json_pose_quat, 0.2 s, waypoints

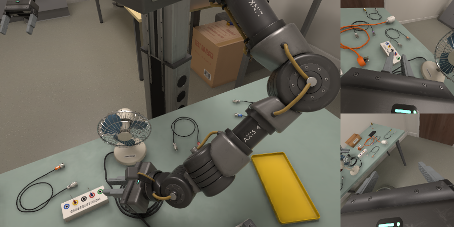R 329 -359 1025, 67 51 -54, 55 -83 -11, 110. L 415 345 873, 46 -76 -46, -85 -52 -1, 20. Base. Camera 508 650 1435, -50 -49 -71, -71 71 1
{"right": {"position": [0.329, -0.359, 1.025], "rotation": [0.184, -0.848, -0.229, -0.442], "gripper": 0.110}, "left": {"position": [0.415, 0.345, 0.873], "rotation": [0.252, 0.744, -0.421, 0.454], "gripper": 0.020}, "base": [0.000, 0.000, 0.000]}

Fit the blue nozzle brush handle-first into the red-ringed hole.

{"left": {"position": [0.410, 0.354, 0.888], "rotation": [0.255, 0.740, -0.423, 0.457], "gripper": 0.054}}
